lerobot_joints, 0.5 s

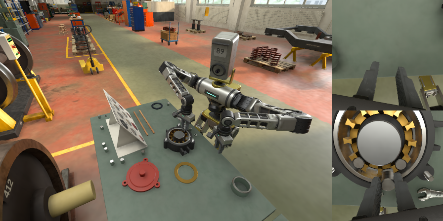R joints 122 10 -114 104 -61 68 78, 359 12 101, 0 0 -100, 8 -100 0, 21. L joints 133 64 -124 122 -72 86 24, 359 270 126, 0 0 -100, -46 -89 0, 28. Torso joints 356. Base. Camera 931 532 774, -51 -64 -58, -78 62 0
{"right_j1.pos": 122.0, "right_j2.pos": 9.7, "right_j3.pos": -113.5, "right_j4.pos": 104.3, "right_j5.pos": -61.2, "right_j6.pos": 67.6, "right_j7.pos": 77.5, "right_grip.pos": 19, "left_j1.pos": 133.1, "left_j2.pos": 64.0, "left_j3.pos": -124.2, "left_j4.pos": 121.5, "left_j5.pos": -72.4, "left_j6.pos": 85.7, "left_j7.pos": 24.3, "left_grip.pos": 25, "t1.pos": 355.6, "forward.pos": 0.0, "left.pos": 0.0, "turn_left.pos": 0.0}

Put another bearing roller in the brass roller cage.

{"right_j1.pos": 120.6, "right_j2.pos": 8.6, "right_j3.pos": -115.0, "right_j4.pos": 104.0, "right_j5.pos": -62.9, "right_j6.pos": 66.2, "right_j7.pos": 78.2, "right_grip.pos": 16, "left_j1.pos": 133.1, "left_j2.pos": 64.0, "left_j3.pos": -124.2, "left_j4.pos": 121.6, "left_j5.pos": -72.4, "left_j6.pos": 85.7, "left_j7.pos": 24.3, "left_grip.pos": 25, "t1.pos": 355.7, "forward.pos": -0.2, "left.pos": 0.0, "turn_left.pos": 0.0}
